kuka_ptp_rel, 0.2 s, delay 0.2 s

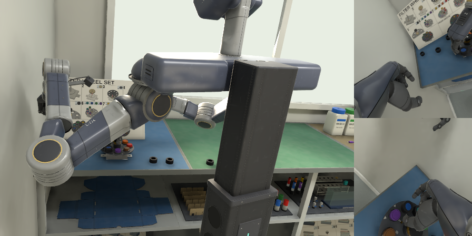R joints -12 61 -55 58 67 -68 -34, 469 200 84, 0 0 -100, 2 100 0, 32, tips 16 15 124, 15 79 125, 7 44 68, -10 42 60, -22 40 54. L joints 102 69 -64 115 76 -84 5, 373 420 216, 0 0 -100, -100 0 0, 26, tips 15 -18 125, 15 -75 125, 7 -43 74, -10 -40 66, -22 -39 60. Torso joints 612. Base. Camera -666 556 613, 82 -48 -32, -47 -88 11

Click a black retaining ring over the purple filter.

R: PTP_REL {A1 9.73, A2 -5.54, A3 -1.22, A4 11.79, A5 -1.45, A6 -4.79, A7 0.15}
R: GRIP(32.3)
R: SET_middle({middle_x 0.8, middle_y -1.0, middle_z 1.4})
R: SET_ring({ring_x 0.1, ring_y -0.2, ring_z 2.1})
R: SET_little({little_x -0.5, little_y 0.0, little_z 1.2})
L: PTP_REL {A1 0.05, A2 -0.07, A3 -0.03, A4 -0.20, A5 0.03, A6 0.05, A7 -0.24}
